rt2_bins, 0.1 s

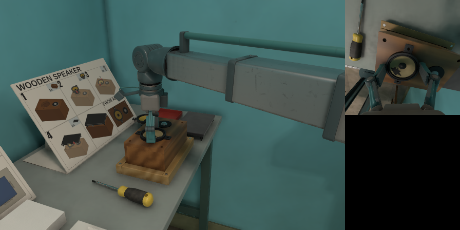R 751 -329 109, 0 0 -100, 32 -95 0, 78. Base. Camera 438 286 466, 34 -85 -40, -93 -37 -1

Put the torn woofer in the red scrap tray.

0 128 128 135 128 128 128 75 128 128 128
